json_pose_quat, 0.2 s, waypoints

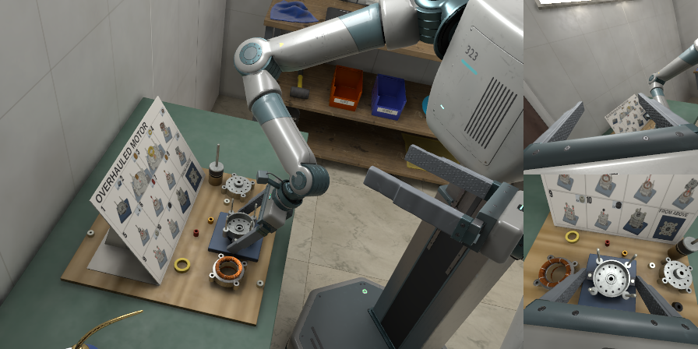R 514 -160 865, 47 -28 -84, -51 -86 0, 115. L 460 190 1391, 48 -87 -7, -85 -45 -27, 128. Base. Camera 840 540 1783, -34 -65 -68, -93 35 13
{"right": {"position": [0.514, -0.160, 0.865], "rotation": [0.074, 0.925, -0.255, 0.272], "gripper": 0.115}, "left": {"position": [0.460, 0.190, 1.391], "rotation": [0.264, 0.574, -0.453, 0.628], "gripper": 0.128}, "base": [0.000, 0.000, 0.000]}

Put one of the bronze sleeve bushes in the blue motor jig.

{"right": {"position": [0.514, -0.160, 0.884], "rotation": [0.075, 0.925, -0.254, 0.271]}, "left": {"rotation": [0.264, 0.574, -0.454, 0.628]}}
